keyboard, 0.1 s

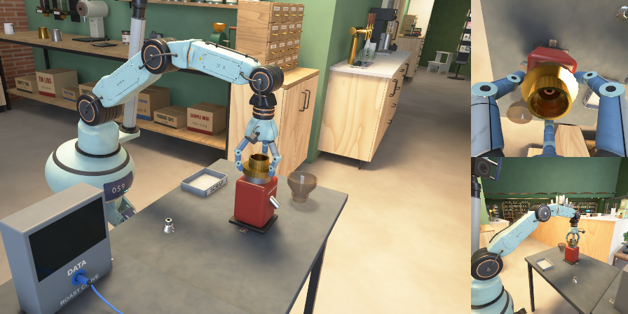R 91 436 932, 0 100 0, -66 0 75, 85, tips 0 -51 147, 44 26 147, -44 24 147. Base. Camera 626, 2 40 91, 100 -5 0

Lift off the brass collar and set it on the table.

> r1 x15
